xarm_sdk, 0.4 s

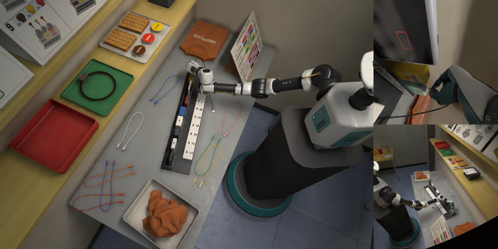R 544 -602 132, -25 -74 -62, 92 -38 8, 0, tips 18 38 124, 16 56 125, 7 44 64, -10 43 57, -22 41 52. Base. Camera 694 425 1352, -5 -45 -89, -100 8 2
arm.set_servo_cartesian([544.1, -602.3, 132.3, 172.4, 51.3, 61.7])
arm.set_gripper_position(0)
arm.move_thumb(17.8, 37.8, 124.0)
arm.move_index(16.1, 55.6, 125.2)
arm.move_middle(6.9, 44.5, 64.2)
arm.move_ring(-10.0, 42.6, 57.3)
arm.move_little(-21.9, 41.1, 52.0)
base.move(0.0, 0.0, 0.0)

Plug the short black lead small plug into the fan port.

arm.set_servo_cartesian([545.2, -603.5, 132.6, 177.2, 53.5, 69.0])
arm.move_thumb(16.8, 43.5, 122.1)
arm.move_index(17.1, 49.3, 123.1)
arm.move_middle(6.9, 44.5, 64.4)
arm.move_ring(-10.1, 41.9, 57.5)
arm.move_little(-21.7, 40.8, 52.3)
base.move(0.0, -0.1, 0.0)
